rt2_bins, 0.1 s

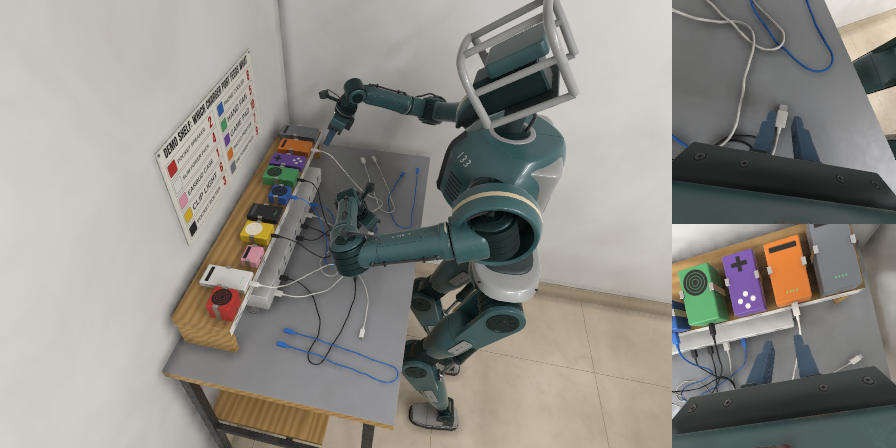R 536 -328 210, 43 -1 -90, -1 -100 1, 28. L 342 -109 38, -29 -40 -87, -82 57 1, 23. Base. Camera 218 894 1060, 17 -69 -71, -97 -23 -1

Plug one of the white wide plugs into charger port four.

0 128 128 128 128 128 128 190 128 128 128 128 128 128 179 128 128 128
